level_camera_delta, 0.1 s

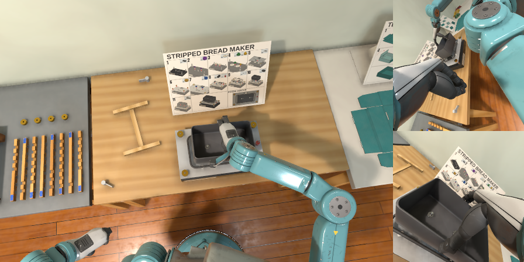R 93 987 294, -6 100 1, -12 -2 99, 96, tips 17 -18 119, 21 117 116, 4 117 118. L -287 932 -41, 0 100 0, -76 0 -65, 0, tips 14 -39 124, 23 -47 124, 6 -50 125. Base. Camera 1195, 0 95 32, 100 0 0

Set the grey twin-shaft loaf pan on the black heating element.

R501497500501500500500t500529506i499482506m501490502 L501500500t501496499i501498500m500501500 B500500500
